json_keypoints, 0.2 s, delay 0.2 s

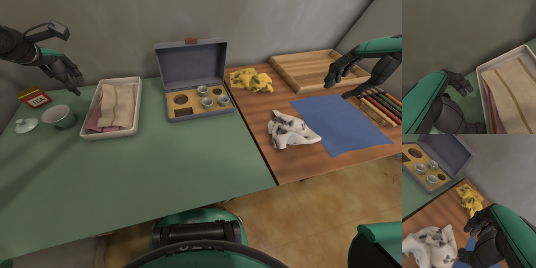R 433 -372 208, 0 0 -100, 93 37 0, 30, tips 15 24 124, 21 69 126, 4 70 125, -13 70 121, -28 72 109. L 582 375 130, 0 0 -100, -94 -34 0, 57, tips 15 -10 124, 24 -82 125, 6 -83 125, -10 -40 66, -22 -39 59. Base. Head -4 44. Camera 180 -6 424, 53 -5 -85, -7 -100 2
{"right": {"points": [432.1, -372.0, 327.6, 409.3, -381.7, 207.5, 456.0, -363.2, 207.7], "thumb": [14.7, 24.2, 124.1], "index": [21.1, 69.1, 125.5], "middle": [3.9, 69.6, 125.3], "ring": [-12.9, 69.9, 121.2], "little": [-27.5, 71.8, 108.9]}, "left": {"points": [582.4, 374.2, 249.6, 545.9, 361.5, 129.6, 618.2, 387.8, 129.6], "thumb": [14.5, -10.5, 124.4], "index": [24.2, -82.1, 125.3], "middle": [6.1, -82.8, 125.4], "ring": [-9.8, -40.2, 65.8], "little": [-21.6, -39.4, 59.3]}, "base": [0.0, 0.0, 0.000], "head": [-0.069, 0.768]}

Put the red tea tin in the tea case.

{"right": {"points": [432.2, -372.0, 327.6, 409.2, -381.8, 207.5, 456.2, -363.2, 207.6], "index": [21.0, 69.0, 125.8], "middle": [3.9, 69.7, 125.3], "little": [-27.5, 71.9, 108.9]}, "left": {"points": [600.4, 463.4, 246.2, 567.1, 445.8, 126.0, 634.7, 483.3, 126.5], "thumb": [14.6, -10.6, 124.4], "index": [24.2, -82.3, 125.3], "middle": [6.0, -82.9, 125.4], "ring": [-9.9, -40.0, 65.0], "little": [-21.1, -39.1, 59.4]}, "base": [0.1, 0.1, 0.000], "head": [-0.066, 0.768]}
